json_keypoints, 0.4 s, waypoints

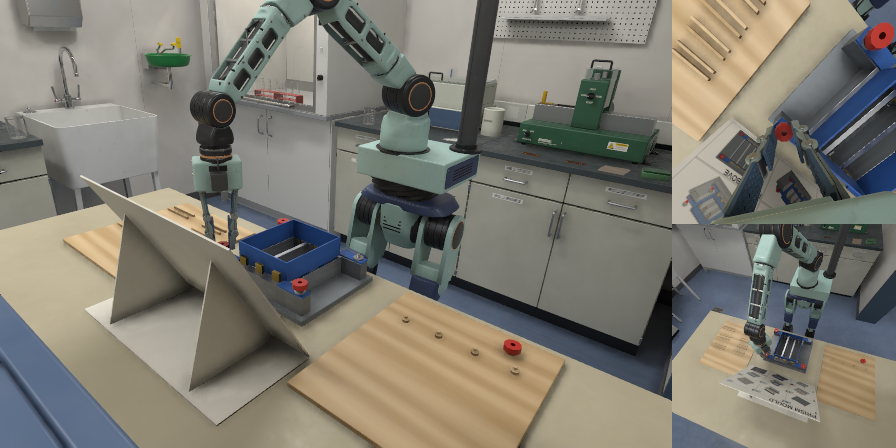R 566 -116 89, 1 1 -100, -84 54 -1, 27. Base. Camera 1103 628 521, -72 -57 -40, -63 77 3
{"arm": {"points": [564.7, -117.5, 208.6, 585.9, -128.9, 88.8, 546.5, -103.7, 88.5]}, "base": [0.0, 0.0, 0.000]}

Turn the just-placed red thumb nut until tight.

{"arm": {"points": [564.6, -117.4, 208.6, 592.1, -133.2, 88.8, 540.3, -99.2, 88.5]}, "base": [0.0, -0.1, 0.000]}
